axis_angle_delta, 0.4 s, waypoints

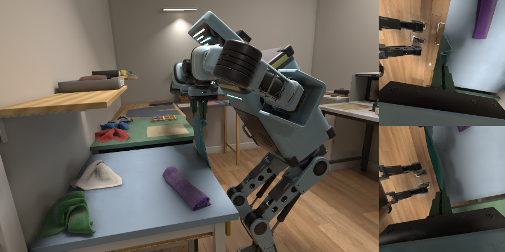R 354 -70 969, 2 22 -98, 100 0 2, 3. L 352 87 969, 1 -11 -99, 100 0 1, 4. Base. Camera 566 949 1162, -17 -95 -25, -98 19 -5

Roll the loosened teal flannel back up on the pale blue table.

right position: 4.5 -0.1 0.0; rotation: 0.04 -1.00 -0.03 2.2; gripper: 0.4
left position: 4.6 0.0 0.1; rotation: -0.02 -1.00 -0.01 2.4; gripper: 0.4
base: 0.0 0.0 0.0
